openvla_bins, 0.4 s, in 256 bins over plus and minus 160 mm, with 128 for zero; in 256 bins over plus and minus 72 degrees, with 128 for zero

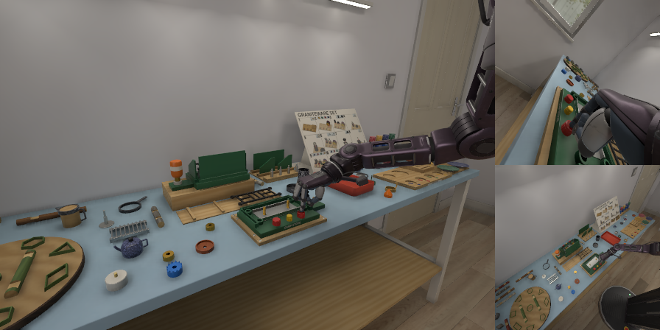R 152 121 662, -32 93 19, -91 -25 -32, 0, tips 17 37 68, 14 40 105, 5 37 62, -9 33 55, -18 32 50. Base. Camera 355, -1 -96 -29

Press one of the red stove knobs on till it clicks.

129 134 129 128 128 128 0 128 128 128 128 128 128 128 128 128 128 128 128 128 128 128 128 128 128
